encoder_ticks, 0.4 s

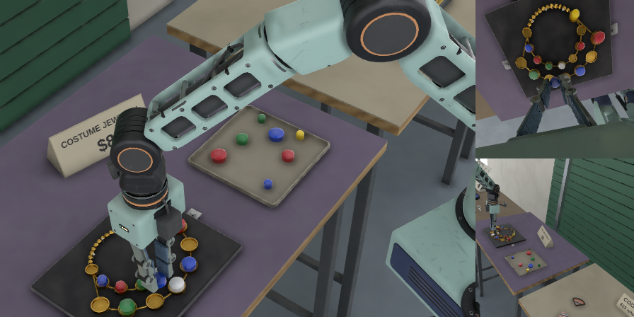R joints -71 39 -11 94 9 49 36, 274 471 76, 0 -1 -100, 35 -94 1, 22. Torso joints 378. Base. Camera -402 746 1041, 60 -38 -71, -53 -85 0
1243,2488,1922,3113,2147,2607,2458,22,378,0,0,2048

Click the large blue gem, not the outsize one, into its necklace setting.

1233,2508,1927,3095,2151,2601,2473,0,378,0,0,2048
